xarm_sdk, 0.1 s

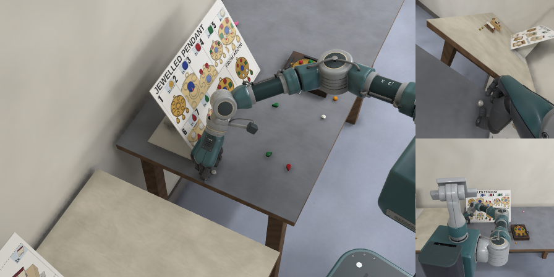R 574 172 11, 0 -1 -100, -16 99 -1, 15, tips 17 26 106, 17 68 107, 6 44 74, -10 41 66, -22 39 60. Base. Camera -24 870 1471, 38 -44 -81, -78 -62 -3
arm.set_servo_cartesian([573.7, 171.7, 11.1, -179.5, 0.0, -171.0])
arm.set_gripper_position(131)
arm.move_thumb(17.1, 26.0, 106.5)
arm.move_index(17.2, 67.9, 107.5)
arm.move_middle(6.2, 43.6, 74.0)
arm.move_ring(-9.6, 40.7, 65.9)
arm.move_little(-21.5, 38.9, 59.6)
base.move(0.0, 0.0, 0.0)

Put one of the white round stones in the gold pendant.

arm.set_servo_cartesian([571.9, 170.1, 5.7, -179.5, 0.0, -171.0])
arm.set_gripper_position(132)
arm.move_thumb(16.8, 25.8, 106.8)
arm.move_index(16.9, 67.9, 107.2)
arm.move_middle(6.1, 43.1, 73.6)
arm.move_little(-21.5, 39.1, 59.1)
